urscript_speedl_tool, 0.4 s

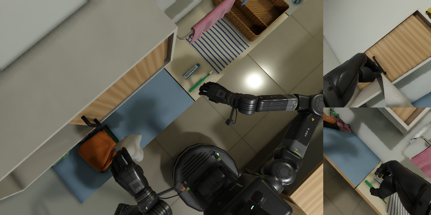R 224 1034 184, -22 97 13, -83 -26 49, 43, tips 15 18 125, 21 75 126, 4 76 126, -13 77 122, -28 79 109. L -124 719 -63, -47 60 65, 33 80 -50, 0, tips 13 -46 124, 21 -51 126, 2 -46 125, -13 -47 121, -27 -49 109. Base. Camera 1179, 0 99 12, 100 0 0

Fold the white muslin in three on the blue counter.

speedl(in_tool([-0.001, 0.000, 0.000, 0.00, 0.00, 0.00]), a=5) # right
rq_move(142) # right
set_thumb([0.000, 0.000, 0.000]) # right
set_index([0.000, 0.000, 0.000]) # right
set_middle([0.000, 0.000, 0.000]) # right
set_ring([0.000, 0.000, 0.000]) # right
set_little([0.000, 0.000, 0.000]) # right
speedl(in_tool([0.140, -0.029, 0.021, -0.13, 0.25, 0.14]), a=5) # left
rq_move(254) # left
set_thumb([0.000, 0.000, 0.000]) # left
set_index([0.000, 0.000, 0.000]) # left
set_middle([0.000, 0.000, 0.000]) # left
set_ring([0.000, 0.000, 0.000]) # left
set_little([0.000, 0.000, 0.000]) # left
set_base([0.000, 0.000, 0.000])
